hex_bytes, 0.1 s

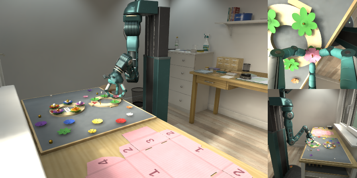R -111 384 1153, 0 100 -1, 88 0 47, 42, tips 0 -29 137, 25 15 136, -25 14 136. Base. Camera 416, 0 28 96, 100 0 0

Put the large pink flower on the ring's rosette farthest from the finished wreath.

800800800800800800B768007E680182480B80A7E7805806800800800
